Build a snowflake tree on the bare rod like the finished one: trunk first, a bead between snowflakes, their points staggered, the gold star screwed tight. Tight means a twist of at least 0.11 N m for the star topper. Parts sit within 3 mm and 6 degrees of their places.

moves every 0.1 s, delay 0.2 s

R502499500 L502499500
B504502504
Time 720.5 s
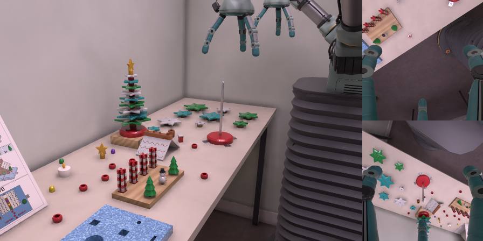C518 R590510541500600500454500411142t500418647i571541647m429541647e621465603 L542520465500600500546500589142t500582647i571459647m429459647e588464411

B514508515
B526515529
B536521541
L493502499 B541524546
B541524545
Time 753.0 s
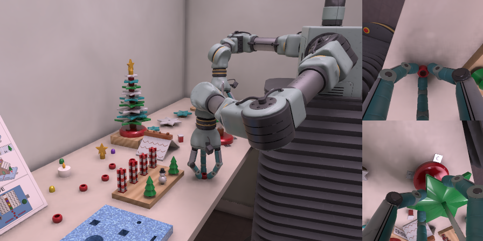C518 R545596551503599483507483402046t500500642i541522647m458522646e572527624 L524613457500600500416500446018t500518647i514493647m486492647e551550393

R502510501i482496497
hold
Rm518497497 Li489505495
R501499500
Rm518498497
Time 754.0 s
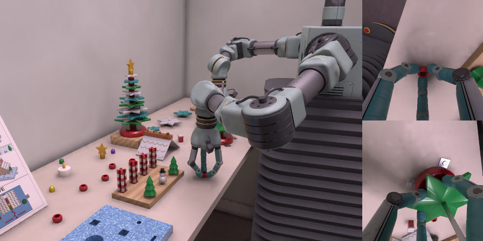C518 R545602551502599483508483402048t500500643i542522647m457522647e572531624 L524609458500600500416500446017t500518646i514493647m486492647e550549392

R501485503t500495500i503502500m497502500e501490502 L512439540500495500500
R501481505t500477503i509506500m491507500e503485505 L515438549500494500500
R500478513t500463504i516510500m485511500 L517440554500493500500
R501479523t500458504i520513500m480514500 L518442557500491500500e457470561
R500481541501499501500t500458501i520512500m481512500 L518445560500490499500e461461568
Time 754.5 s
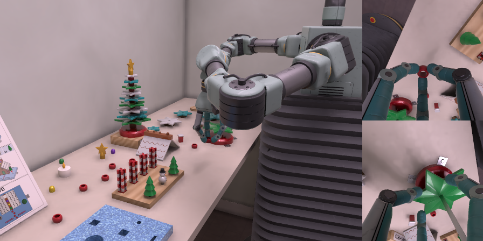C518 R544595553502599483508483402078t500477646i551528647m448529647e574525625 L529583475499600500420500439017t500517646i514493647m486492647e534541408

R500484557502498501500t500463499i513508499m488508499 L518447562500490500500e467457569
R499489569504496501500t500470499 L520451564500490500500e474460574
R499493573505495501500t500483500 L520454566501490500500
R499498575505495501500 L521459568501491499500e490467576
R499502575506495501500t500496500 L521465569501492500500e498467577
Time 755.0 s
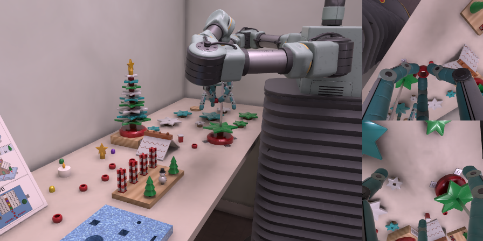C518 R543589579502599487512487402142t500422647i571541647m429541646e589518638 L536559505499600500431499427017t500517646i514493647m486492647e519522441

R499507574506494501500 L520475567500493500500e504475574
R500511572506494501500 L519485562501495500500
R500518564505496500500 L514495547501497500500i489504495m511507494
R499522552504497500500 L509500530
R499522532 L504501513
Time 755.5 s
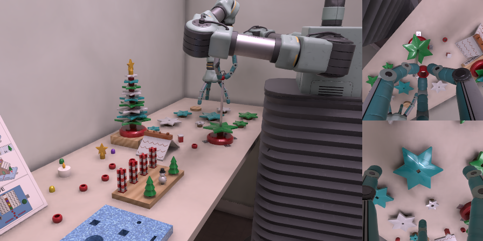C518 R542593614501600494521494402142t500418647i571541647m429541646e604518646 L545548535500600499439499421017t500517646i514493646m486492647e520512474

R500518515 L502500503
R501510504
hold
hold
hold
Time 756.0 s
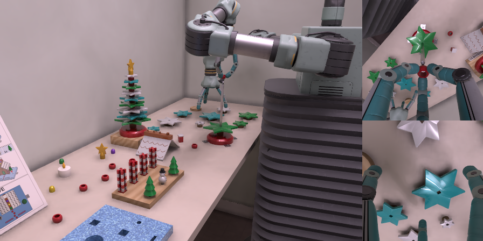C518 R541601623501600496522496403142t500418647i571541647m429541646e605522647 L545549539499600500439500420017t500517646i514493646m486492647e521512478

hold
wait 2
R500498497
R500498496 L500499497
hold
R500498498 Li489503495
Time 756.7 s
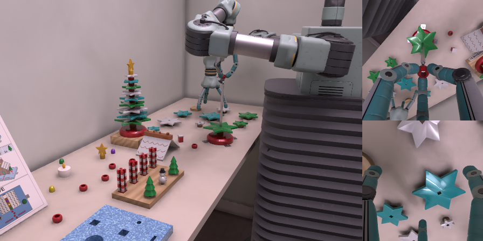C518 R541601623501600496522496403142t500418647i571541647m429541646e605521646 L545549539499600500439500421017t500517646i514493646m486492647e521512478

L501499498
hold
hold
R501500498t500505500i496498500m505497500 L502501498500500497500
R501503498t500512500i490494500m511494500 L502504498500500495500
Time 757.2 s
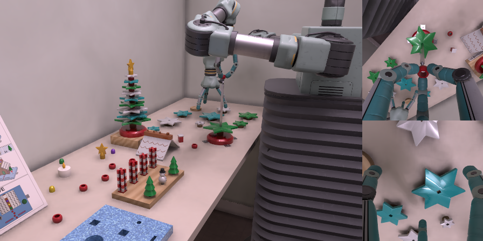C518 R541601623501600496522496403142t500418647i571541647m429541646e604521646 L545549539499600500439500421017t500517646i513492646m485492647e520512477

R501505498i490494500m510494500 L502506498
R500506499t500509499i491495499m510494499 L501507498
R500506499t500506500i491495500m510494500 L501508498
R501508499500500501500t500506500i490494500m510494500 L501509499
R501511499t500506500i490494500m505497500 L501510499
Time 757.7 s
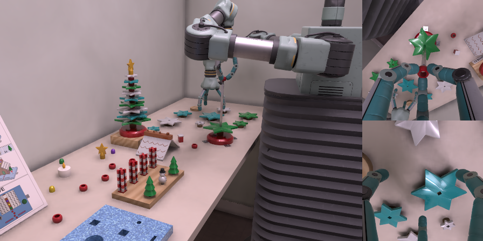C518 R541603622501600496522496403119t500431647i558534647m443533646e604523646 L546552538504600500439503421017t500517646i513492646m485492647e520516476

R501514499t500507499i496498500m505497500 L501510499
R501514499t500508500i496498500m504498500 L501507498
R501512498i499500500m501500500
R501506499t500500501i493496500m506497500
R501502499t500504500i487493499m513493499 Lm512508493
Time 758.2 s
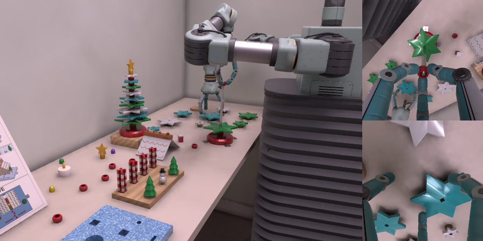C518 R541610622500600496522496403097t500442647i548528647m452528646e603526646 L546556538504600500439502421017t500517646i513492646m485492647e520519476

Rt500510499i482490498m519489498
Rt500513499
Rt500499500i509506501m492505501
Ri511509500m489509500
Ri511510500m488510500
